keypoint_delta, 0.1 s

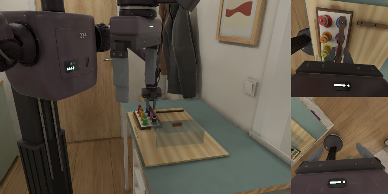R -13 108 368, 0 100 0, -40 0 -92, 110. L 38 468 1122, 0 100 0, 98 0 22, 27. Base. Camera 559, 0 34 94, 100 -1 0

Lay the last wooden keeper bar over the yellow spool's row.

R500500500500500500500500500 L499498500 B500500500
